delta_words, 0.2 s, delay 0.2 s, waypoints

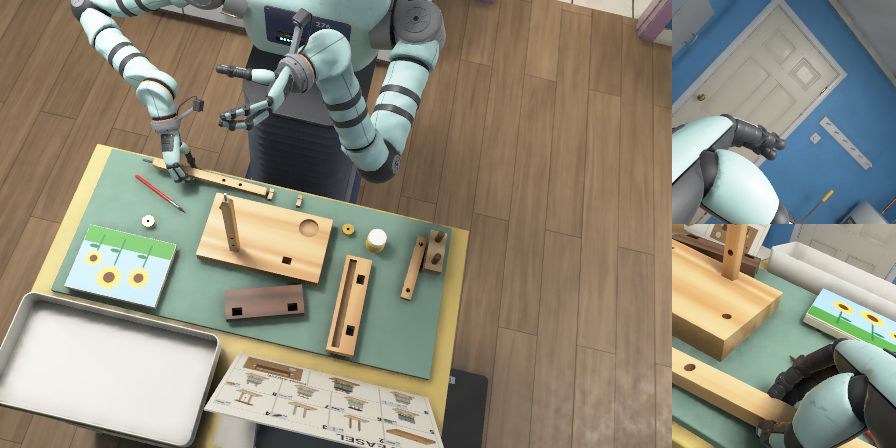R -231 1270 683, 41 91 -9, -21 0 -98, 16, tips 13 26 104, 20 54 104, 6 54 104. L -103 763 546, -99 -9 -14, -15 10 98, 81, tips 13 10 103, 20 -89 104, 5 -90 105. Base. Camera 1312, 8 91 40, 100 -9 0

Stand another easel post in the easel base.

R up 10 away 1 tipnear 1 close 15t501511496i499494498m500495498 L right 0 tipaway 0 B500500500
